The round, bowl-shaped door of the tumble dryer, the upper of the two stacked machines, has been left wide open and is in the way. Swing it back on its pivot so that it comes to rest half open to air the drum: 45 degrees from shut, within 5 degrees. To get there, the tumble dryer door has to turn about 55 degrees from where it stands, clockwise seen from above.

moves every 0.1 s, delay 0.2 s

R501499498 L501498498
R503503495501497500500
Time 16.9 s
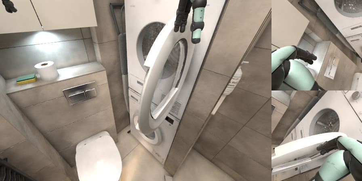C537 R525509310500600500502500600080t513490603i518589604m503590605e593492273 L417500329500600500498500400081t513510603i518411604m503411605e385512269

R506510490503493501500
R510517486504490501500
R512522485505488501500
R512526487505487501500
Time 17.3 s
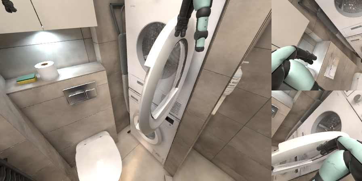C537 R526513308499600503495497600080t513490603i518589604m503590605e596495273 L417501329500600500498500400081t513510603i518411604m503411605e386512269

R510527489505486501500
R506524491504487501500 L501499499
R502519494503490500500
R499512497501494500500
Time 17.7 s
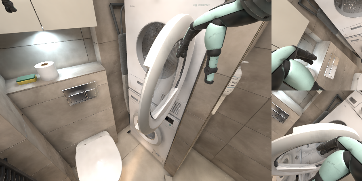C537 R530525303497599511475488596080t513490603i518589604m503590605e607504272 L417500329500600500498500400081t513510603i518411604m503411605e385512269

R499504498
hold
hold
hold
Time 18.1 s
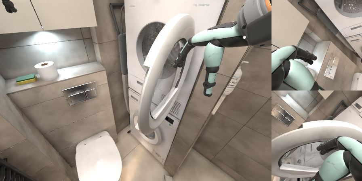C537 R530529302496599513468487594080t513490603i518589604m503590605e612509271 L417501329500600500498500400081t513510603i518411604m503411605e385512269

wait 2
R502498498
hold
R501498498
hold
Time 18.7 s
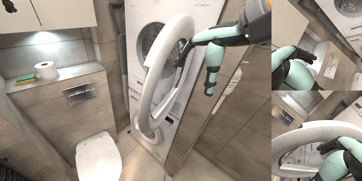C537 R530529302496599513468487594080t513490603i518589604m503590605e612509271 L417501329500600500498500400081t513510603i518411604m503411605e385512269

hold
R492499504501499500500
R484500508
R484500509
R486500508501501501500
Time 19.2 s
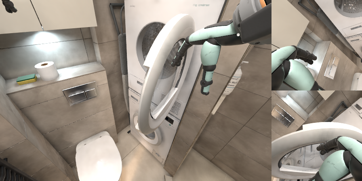C537 R528529304496599513467486593080t513490603i518589604m503590605e610508273 L417500329500600500498500400081t513510603i518411604m503411605e385512269

R486500508502501501500
R485500509
R482499512502501501500
R477500516503501501500
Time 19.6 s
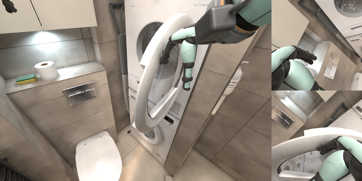C537 R521529308495599514468485594080t513490603i518588604m503590605e605506278 L417501329500600500498500400081t513510603i518411604m503411605e385512269

R472500521504502501500
R468501526504502502500
R467501530504502502500
R468501533505502501500i501502499
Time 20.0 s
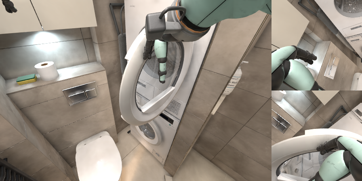C537 R510530317495598518471481594080t513490603i517588605m503590605e594504285 L417500329500600500498500400081t513510603i518411604m503411605e385512269

R471501534505502501500
R473500536505502502500
R476500538505502502500i500501500e472511516
R478500539505502502500
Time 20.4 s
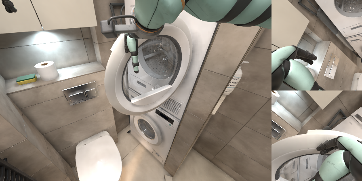C537 R496531332494597523474476593080t513490603i518589604m503590605e581504292 L417501329500600500498500400081t513510603i518411604m503411605e385512269

R480501541506502502500
R482501542506502502500
R485501542505502502500
R488500542505502501500
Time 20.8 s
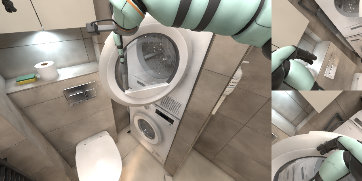C537 R485531350493595530477469592080t513490603i518589604m503589605e568508298 L417500329500600500498500400081t513510603i518411604m503411605e385512269

R492500538505502501500
R495500533504502502500
R498500527504501502500
R499499521
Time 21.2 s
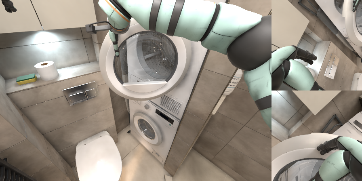C537 R480532368493593535481464591080t513490603i518590604m503589605e556513301 L417500329500600500498500400081t513510603i518411604m503411605e386512268

R501499514502501501500
R501499508502501500500
hold
hold
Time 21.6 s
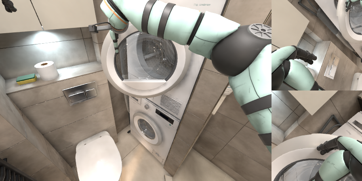C537 R479532377493592538482461591080t513490603i518590604m503589605e550517302 L417500329500600500498500400081t513510603i518411604m503411605e386512268

hold
hold
R505498487e510500501
R508498474
R511498466
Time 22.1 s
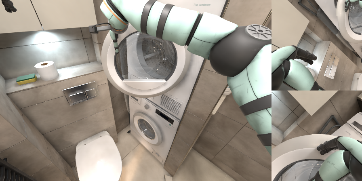C537 R478532378493592539482461590080t513490603i518590604m503589605e549517302 L417500329500600500498500400081t513510603i518411604m503411605e386512268

R513498460
R513498458
R512498459
R510499466
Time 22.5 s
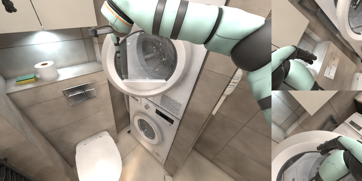C537 R482532364493592540482460590080t513490603i518590604m503590605e560513301 L417501329500600500498500400081t513510603i518411604m503411605e385512268

R507499474e511496496
R504499485
hold
R502498498
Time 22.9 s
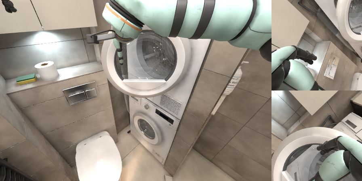C537 R486532350493592540482460590080t513490603i518590604m503590605e567509299 L417500329500600500498500400081t513510603i518411604m503411605e385512269

hold
R502498498
hold
hold
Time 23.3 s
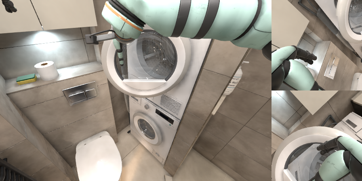C537 R486532349493592539482461590080t513490603i518590604m503590605e568508298 L417501329500600500498500400081t513510603i518411604m503411605e386512268

hold
hold
hold
hold
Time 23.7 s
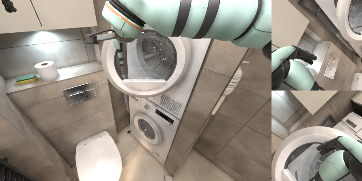C537 R486532349493592539482461590080t513490603i518590604m503590605e568508298 L417500329500600500498500400081t513510603i518411604m503411605e385512269

hold
hold
hold
hold
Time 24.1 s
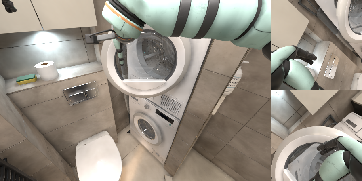C537 R486532349493592539482461590080t513490603i518590604m503590605e568508298 L417500329500600500498500400081t513510603i518411604m503411605e385512269

hold
hold
hold
hold
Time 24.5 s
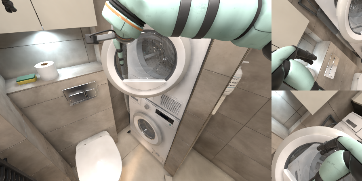C537 R486532349493592539482461590080t513490603i518590604m503590605e568508298 L417500329500600500498500400081t513510603i518411604m503411605e385512269

done
